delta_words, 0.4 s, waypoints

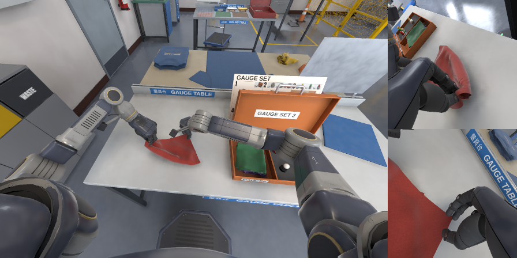R -36 565 402, 0 100 -1, -46 1 89, 23, tips 15 28 124, 23 66 125, 6 66 125, -10 40 66, -22 39 60. L -203 529 337, 0 100 0, -92 0 39, 0, tips 13 -41 124, 20 -53 126, 6 -47 124, -10 -43 56, -22 -42 51. Base. Head 5 52. Camera 607, 0 79 61, 100 0 0

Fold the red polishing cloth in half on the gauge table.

R left 6 down 20 away 2 cw 1 open 1t500499499i501500500m500500500r500500500l500500501 L right 1t505474488i500517493m499510494r500500500l500500500 B499501500 E501498
